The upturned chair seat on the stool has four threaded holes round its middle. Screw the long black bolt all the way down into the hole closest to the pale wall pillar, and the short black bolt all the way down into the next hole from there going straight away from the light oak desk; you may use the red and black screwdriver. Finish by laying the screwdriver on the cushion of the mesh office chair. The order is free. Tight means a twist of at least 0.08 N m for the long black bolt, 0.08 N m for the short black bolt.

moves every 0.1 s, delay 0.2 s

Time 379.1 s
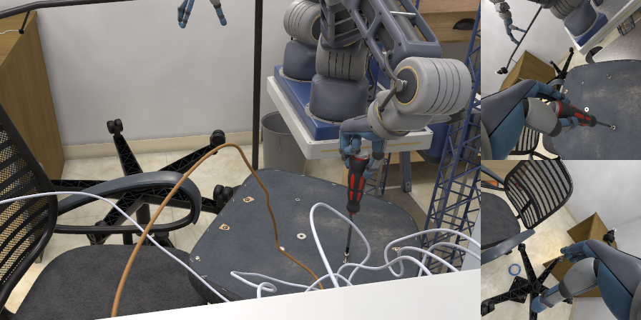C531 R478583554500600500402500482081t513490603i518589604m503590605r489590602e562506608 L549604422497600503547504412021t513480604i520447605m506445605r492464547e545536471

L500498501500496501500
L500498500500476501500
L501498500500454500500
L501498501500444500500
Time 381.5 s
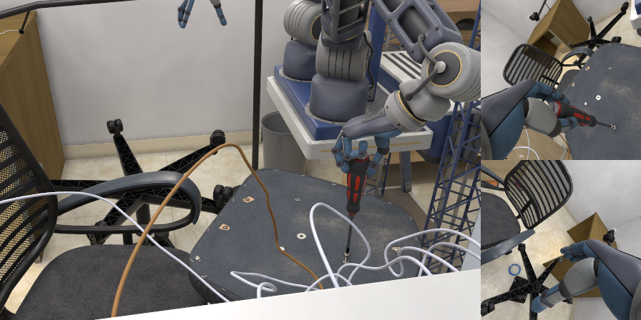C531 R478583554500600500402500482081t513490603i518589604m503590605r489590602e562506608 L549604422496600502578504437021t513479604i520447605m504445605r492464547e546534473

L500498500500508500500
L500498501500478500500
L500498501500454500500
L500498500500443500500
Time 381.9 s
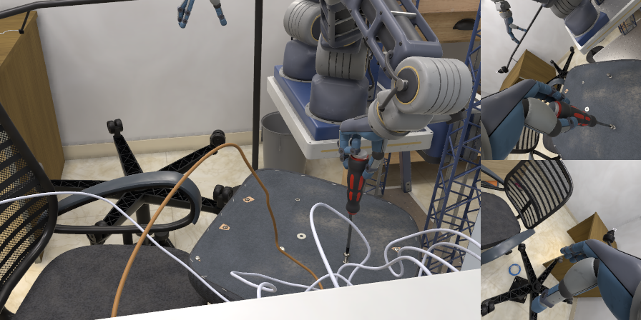C531 R478583554500600500402500482081t513490603i518589604m503590605r489590602e562506608 L549604422497600503552505415021t513479604i520447605m504445605r492464547e546535472

L500498500500441500500
L500498500499442500500
L500498500499442500500e501471539
L501498500500442500500
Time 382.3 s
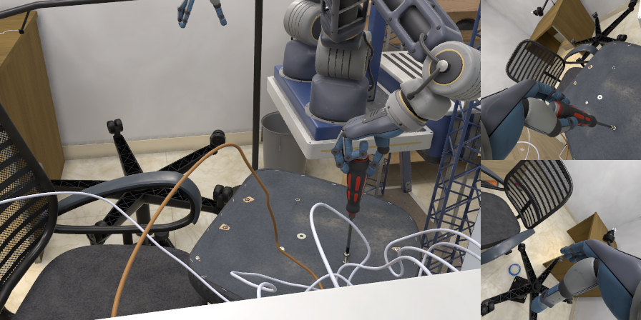C531 R478583554500600500402500482081t513490603i518589604m503590605r489590602e562506608 L549604421496600500598504482021t513479604i520447605m504445605r492464547e546525483

L501498500500443500500
L501499500499443500500
L502499500499446500500
L502500500500466500500
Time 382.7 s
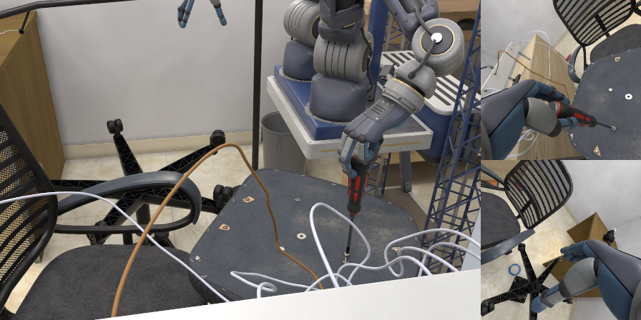C531 R478583554500600500402500482081t513490603i518589604m503590605r489590602e562506608 L549604421497600496577505564021t513479604i520447605m504445605r492464547e545514502

L501501500500492499500t500479493i499506498
L501500499500523499500
L500500500500547500500
L501500501500557500500
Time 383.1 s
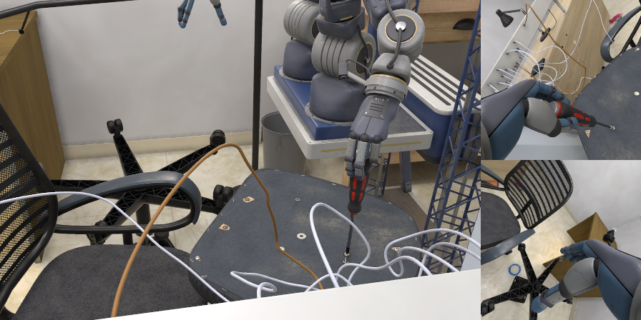C531 R478583554500600500402500482081t513490603i518589604m503590605r489590602e562506608 L549604421498600495551505586021t513479604i519447605m504445605r492464547e545513505

L501500502500559500500
L501500501500559500500
L502500501500558500500
L502500501500558500500
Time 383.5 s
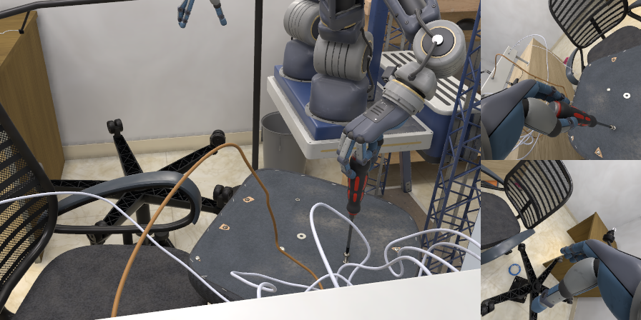C531 R478583554500600500402500482081t513490603i518589604m503590605r489590602e562506608 L549604421496600498598504520021t513479604i519447605m504445605r492464547e547522487

L502500501501558500500
L502500501501558500500
L501500501501553500500
L501500500500533500500t499479493
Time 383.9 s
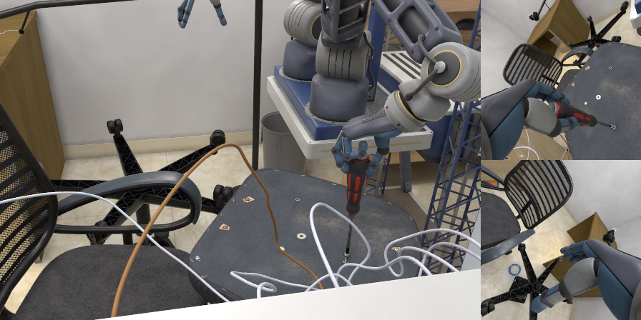C531 R478583554500600500402500482081t513490603i518589604m503590605r489590602e562506608 L549605422496600502578504437021t513479604i519447605m504445605r492464547e546534473

L500500500500512500500
hold
hold
L501499501
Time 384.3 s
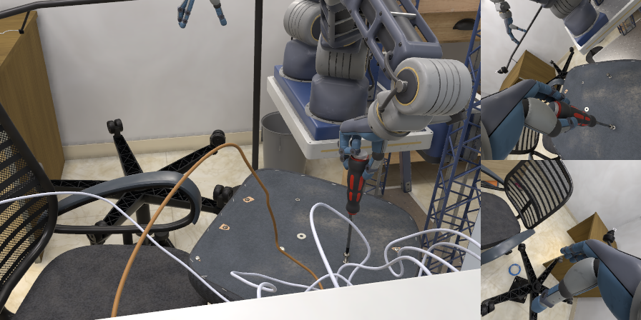C531 R478583554500600500402500482081t513490603i518589604m503590605r489590602e562506608 L549605422497600504547505412021t512479604i519447605m504445605r492464547e545537471

L501498501500496501500
L500498501499476500500
L500498501499454500500
L500498500500444500500
